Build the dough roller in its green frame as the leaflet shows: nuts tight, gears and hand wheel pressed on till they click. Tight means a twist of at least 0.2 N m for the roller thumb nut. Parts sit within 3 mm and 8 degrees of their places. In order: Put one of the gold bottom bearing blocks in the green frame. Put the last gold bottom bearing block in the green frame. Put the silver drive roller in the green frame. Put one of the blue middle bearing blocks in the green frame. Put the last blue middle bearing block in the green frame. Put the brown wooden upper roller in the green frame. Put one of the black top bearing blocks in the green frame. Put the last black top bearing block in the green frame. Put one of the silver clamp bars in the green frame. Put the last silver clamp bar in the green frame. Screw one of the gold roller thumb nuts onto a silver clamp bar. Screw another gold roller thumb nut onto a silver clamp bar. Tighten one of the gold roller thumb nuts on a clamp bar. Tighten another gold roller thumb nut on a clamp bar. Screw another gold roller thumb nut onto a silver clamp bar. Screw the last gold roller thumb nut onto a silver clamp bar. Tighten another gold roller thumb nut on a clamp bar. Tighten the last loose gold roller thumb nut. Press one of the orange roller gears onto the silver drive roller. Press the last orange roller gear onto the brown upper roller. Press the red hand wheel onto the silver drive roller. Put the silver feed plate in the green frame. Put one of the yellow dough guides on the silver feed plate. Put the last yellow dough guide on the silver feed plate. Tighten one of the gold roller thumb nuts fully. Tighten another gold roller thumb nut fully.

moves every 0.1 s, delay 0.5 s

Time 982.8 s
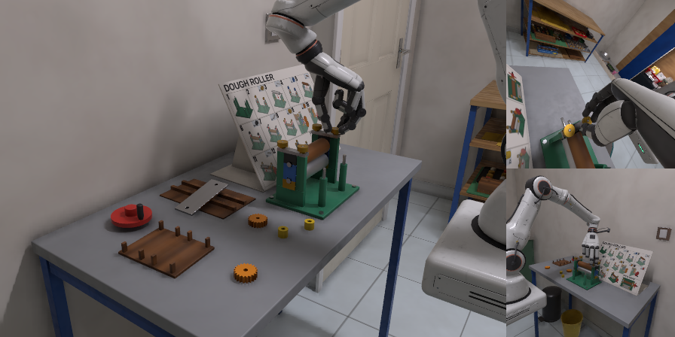C522 R554582524501600500600499505013t524549676i535583678m508582676r486561580l469559572e596482456

Rt501496500i500507500m500506500r500499502l500499502
Rt500494500m501507501r500496504l500500504
Ri499504500r500498508l500498504
Rt499499500r500499506l501497508
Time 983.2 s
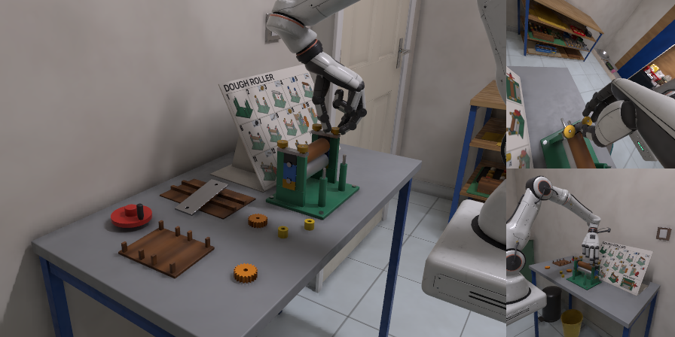C522 R554582524500600500600500503018t522545676i535585678m507584677r486561580l469559572e596482456

R500497499t499501500r500500504
R501492499r500500503l500501504
R501488500r500500503l501500503
R501487500r500500503l501500502
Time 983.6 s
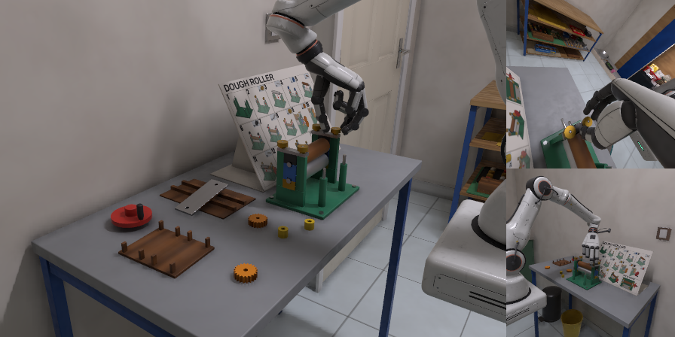C522 R555583524500600500600500502031t523540676i534592678m508591678r486557584l469559576e596482456

R501491500r500500503
Rr500500503l500499501
hold
hold
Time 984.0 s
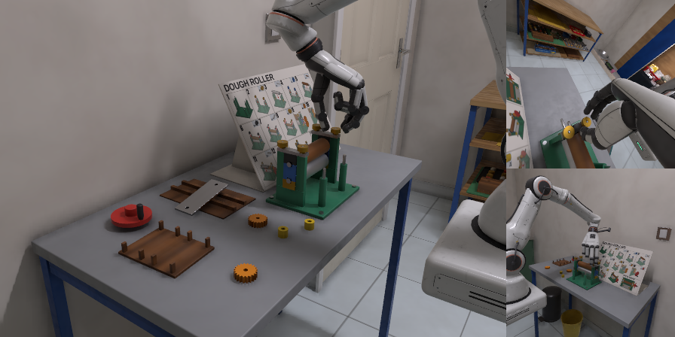C522 R554580524500600500600500502030t522541676i534592678m508592678r486558590l469557583e596482456

Rl501500500
Rt500499501i500503501
Rt499487503i498517503m499489492
Rt499467503i495534503m499474467
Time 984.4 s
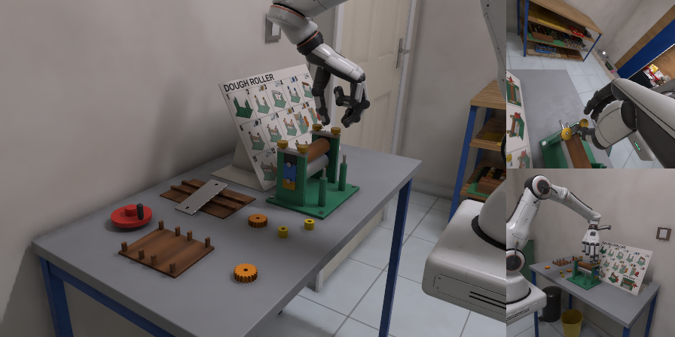C522 R554578524500600500600500502030t522541676i534592678m508592678r486557594l469555585e597481455

Rt500458500i490546498m500472445
Rt501460496i491536495m502485449
Rt501475495i493520494m501499467
Rm500500484
Ri499503499m500500492
Rt500498500
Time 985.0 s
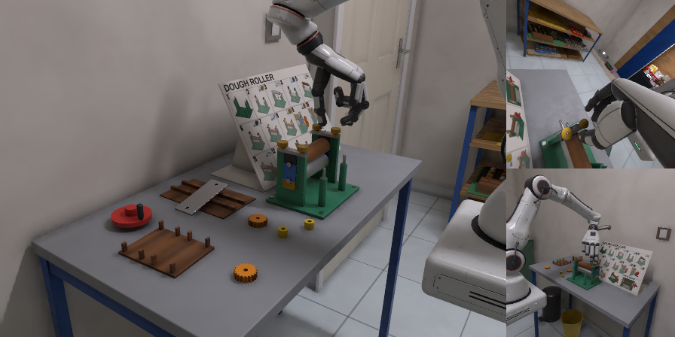C522 R554578524500600500600500502056t521518680i530619682m507570654r486557594l470555585e597482455

hold
hold
hold
R493498496499496499500t500511502i500495502
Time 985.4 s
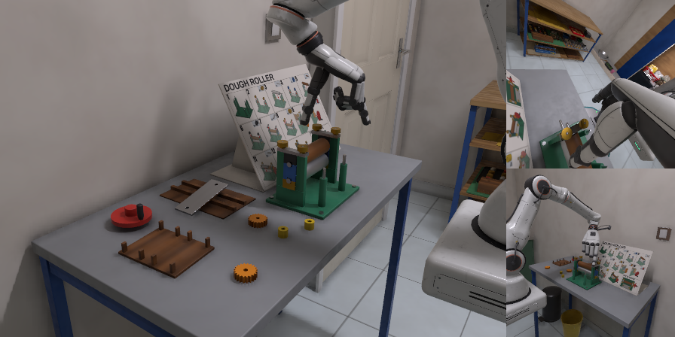C522 R554578524500600500600500502096t522485675i522643678m508562608r486557594l470555585e597482455

R483498491498492498500t500516502i500489502
R473498486498488496500t500515501
R467498484497485495500t500510500i500490500
R464499482497484495500t500510500i500489500
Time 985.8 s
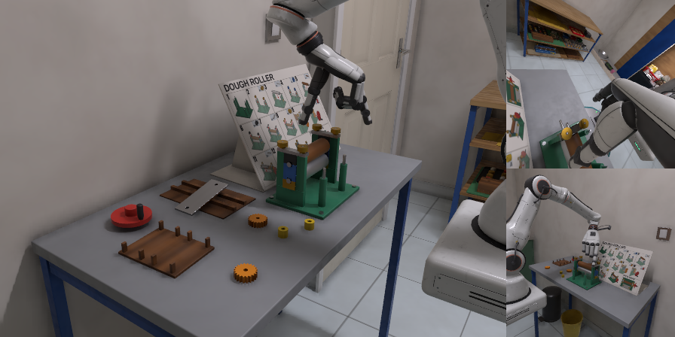C522 R554578524500600500600500503100t522484675i522648676m508562606r486557594l470555585e597482455

R464499482497484495500t500511500i500489500
R465499481497484495500t500510500i500489500
R465499481496484495500t500509500i500489500
R465498482496484496500t500508500i500489500
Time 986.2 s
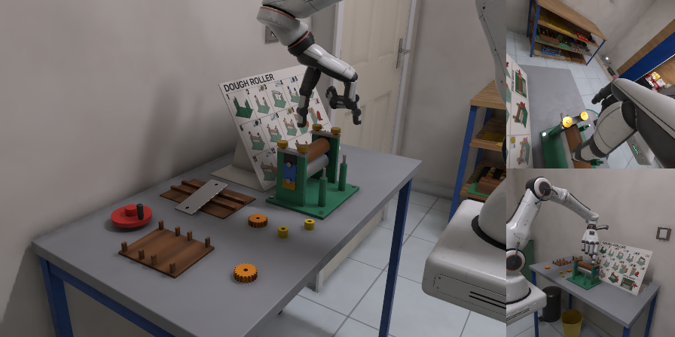C522 R548577521504600498599497514079t522499677i522638678m508562606r486557594l470555585e593483455

R466498482496484496500t500508500i500489500
R468500482497484496500t500509500i500489500
R469502482497484496500t500509500i500495500
R474503482496485496500t500502500i500495500
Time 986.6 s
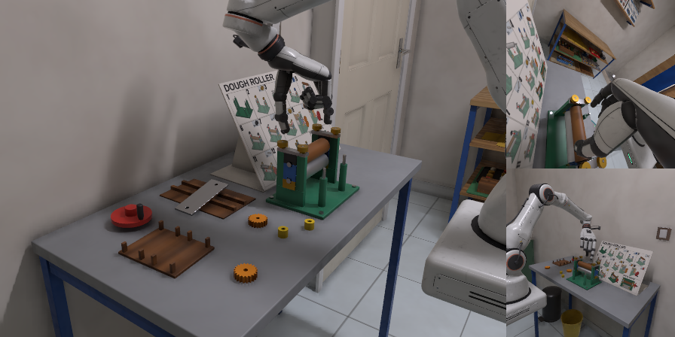C522 R530577512515599494591488540058t522513677i522622678m508562606r486557594l470555585e580489453

R478506482496484496500t499503500
R483509482496484497500t500502499i500495499m500500499
R487512482496485497500t500511498i500489498m500500496r500500497l500501497
R491515482495485497500t500501500i499500500m500499500r500499500l501500500
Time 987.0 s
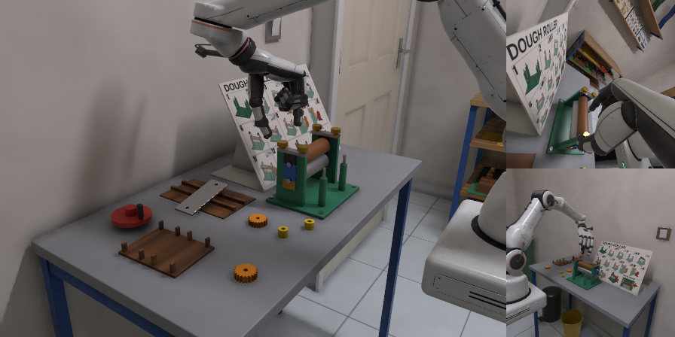C522 R515576504524597494577485561040t522524677i522608678m509562606r486557594l470555585e571495450

R495517481495485497500m500500502r500500501l500500501
R499519481495485497500
R502520481495485497500i500501500
R503522481495486497500
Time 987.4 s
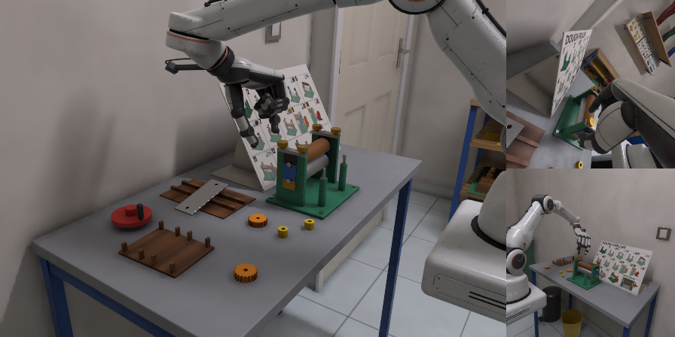C522 R506580496533594494560484579033t522528677i522603678m509562605r486557594l470555585e567498445

R504522481495486497500
R504522481495485497500
R504522481495485498500
R504522481495486498500
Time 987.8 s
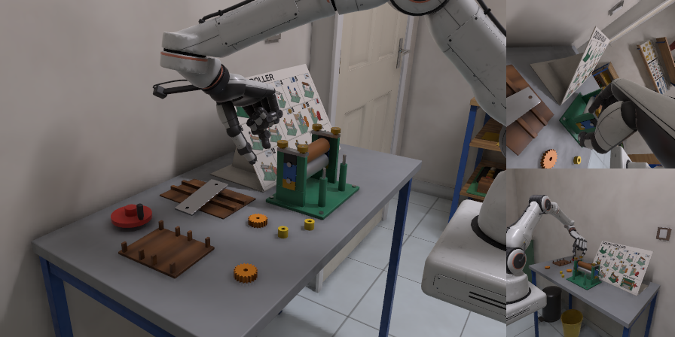C522 R504588488540592496539487591033t521529677i521604678m509562606r486557594l470556585e567497441

R504520482496487497500
R503516485497490498500
R503512490497492499500
R503506494498495500500
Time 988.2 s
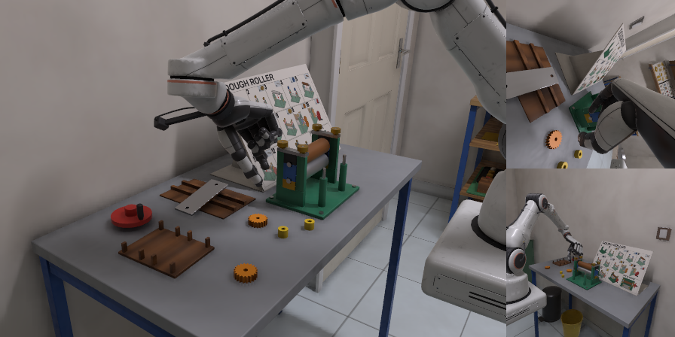C522 R506598480546589498517493598033t521529677i522604678m509562606r486557594l470556585e568495437

R502503497499498500500
hold
hold
hold
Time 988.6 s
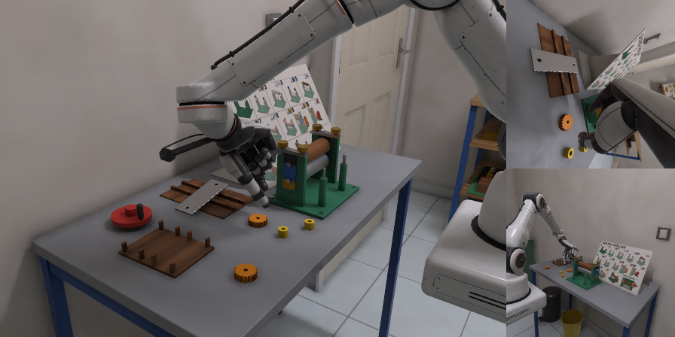C522 R507607473550587502499498600033t521529677i522604678m509562606r486557594l470556585e568495434

R497505500
R492512500
R491517499
R494519500
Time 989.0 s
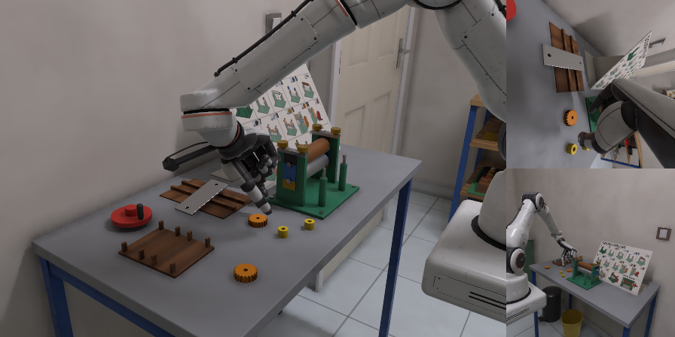C522 R507608472551586503496499600033t521529677i522604678m509562606r486557594l470556585e568495433

R498518500
R500515500t500504500i500497500
R500508500t500506500i500495500
R501503500t500506500
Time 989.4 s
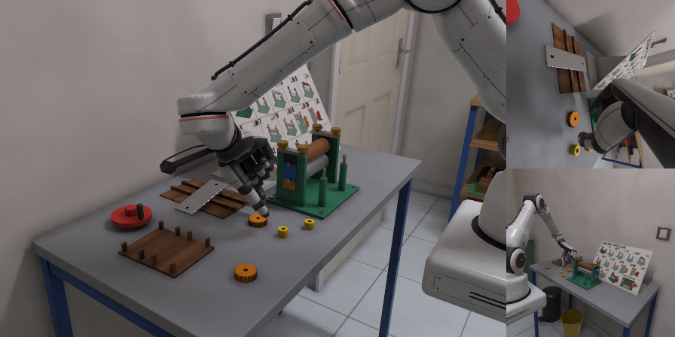C522 R505612472551586502496500600033t521529677i522604678m509562606r486557594l470556585e564498433

Rt501506500i500494500
Rt501506500i500494500
Rt501506500i500493500
Rt501506500i500493500
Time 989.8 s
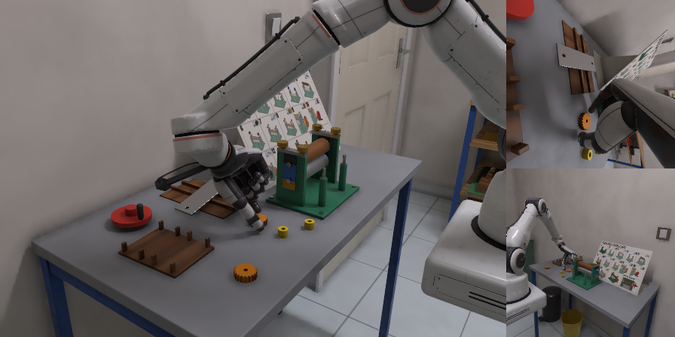C522 R503619471551586503496500600031t520530677i522603678m509562606r486557594l470556585e561502433

Rt502506499i501492499
Rt502506499i501491499
Rt502502499i501495499
Rt502512497i502484496m500500498r500500498l501500498
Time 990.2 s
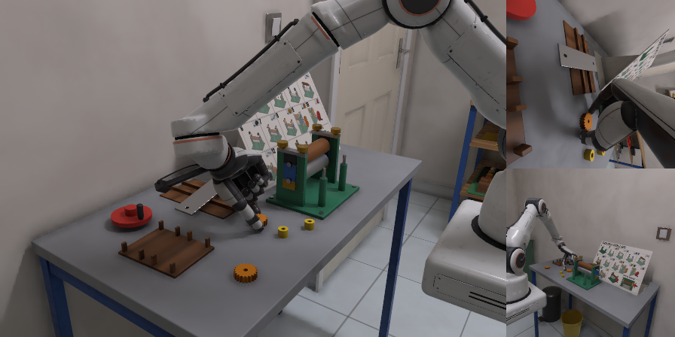C522 R503619471550586503496499600024t520536677i521600679m509562606r486557594l470556585e561502433

Rt503523493i504473492m500499495r500500496l501500496
R502501500t504532490i505466489r500500496
R502499500i505468489m500500495r500500496l501501496
R502492500m500500495r500500496l501501496
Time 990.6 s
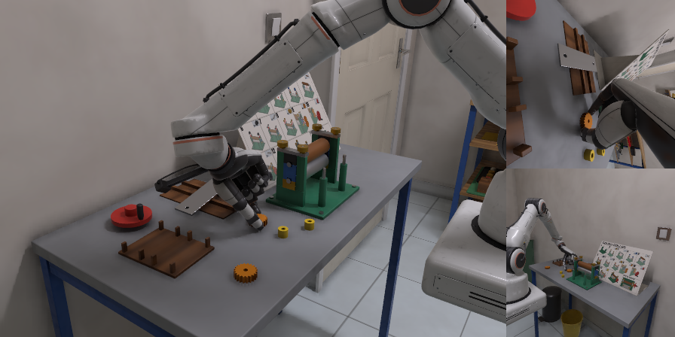C522 R503619472550586503496499600018t520540677i521597679m509562606r486557594l470556585e561502433

R502481500r500500496
R502468501t503525493i504475493m500500496r500501496l500501497
R502459503499500501500t502517496i503483496m500500496r500501496l500501497
R503456510497501502500t502516496i503484496m500500496r499501496l500501497
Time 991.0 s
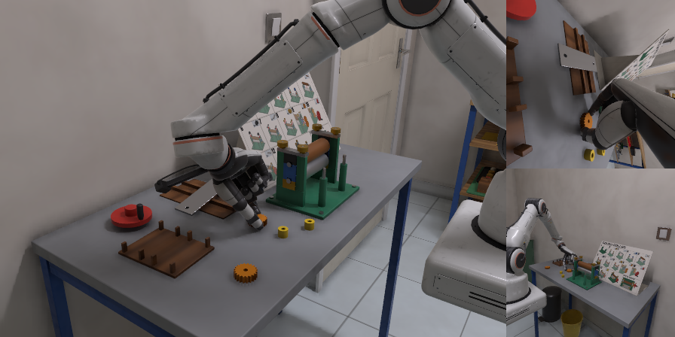C522 R503619471550586503496499600016t520541676i521595678m509561601r486557590l470556581e561502433

R505456518495502504500t502519495i503480495m500500496r499501496l500501497
R507458529491502507500t502523494i503477494m500501497l500501497
R509459537488503509500t503526492i504474492r500502498l500501498
R511461542486503509500t503529491i504471491m500502498
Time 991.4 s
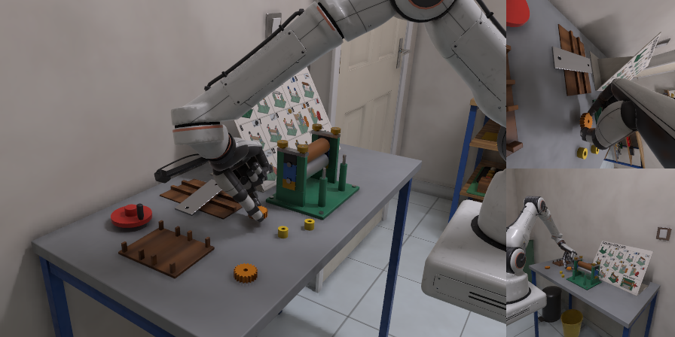C522 R503610472550587503496500600016t520540676i521595678m509562595r486558585l470557577e567496433

R512464543486503510500t503531490i504468489r500502499
R516468544486502511500r499502499
R520471545486501511500
R525478544486500511500
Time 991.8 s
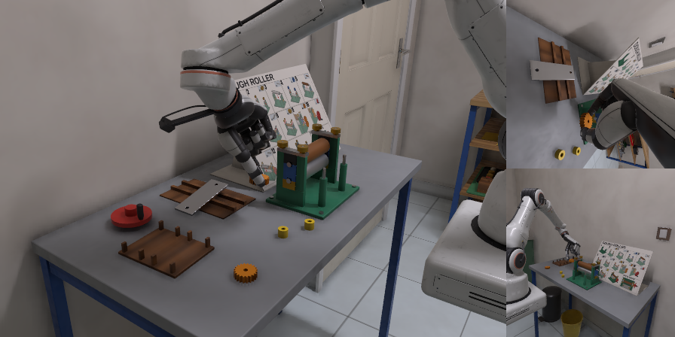C522 R505592480542590492498510600017t521541677i522595678m509562590r486558580l469559573e579487439

R530483544486499511500
R535490543487497510500
R537494543487496510500
R538497542487495510500
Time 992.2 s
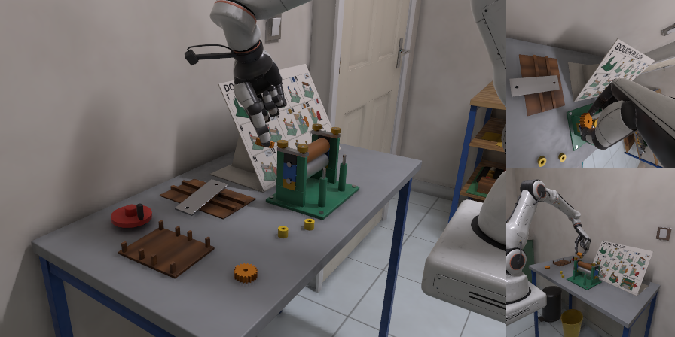C522 R510577498528591471498531595017t521541676i521595678m509564589r486561579l469559572e591482447

R538499541487495510500
R538502539487496510500
R538507536486497511500
R535514532486497511500
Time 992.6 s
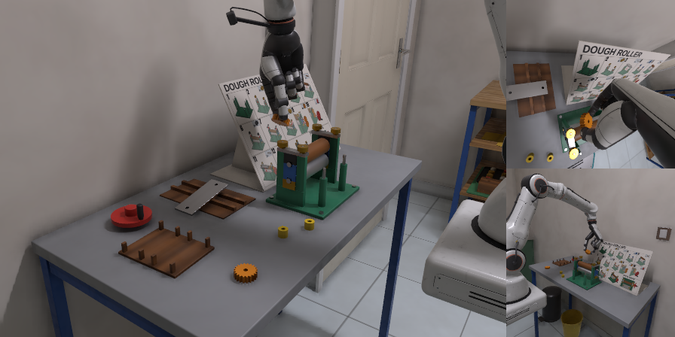C522 R522571516515586452489550586017t521541676i521595678m509564589r485561579l469559572e600480455

R533521528485499510500
R529529522485500509500
R526535516485502509500
R524542511485503509500
